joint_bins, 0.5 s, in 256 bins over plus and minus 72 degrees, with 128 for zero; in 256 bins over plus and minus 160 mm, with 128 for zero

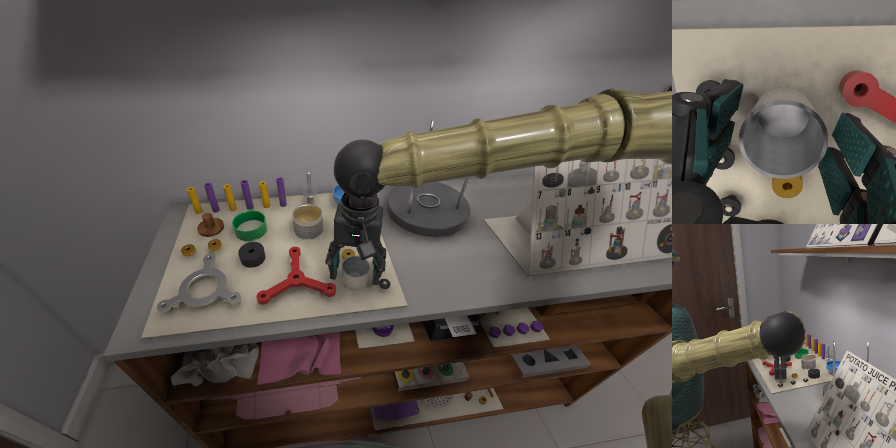R joints 114 40 72 129 -77 -77 97, 540 -64 49, 0 0 -100, 22 98 0, 72. Torso joints 509. Base. Head -3 41. Camera 135 -5 526, 75 -4 -66, -5 -100 0

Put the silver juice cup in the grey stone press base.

128 128 128 128 128 128 128 100 128 128 128 128 128 128
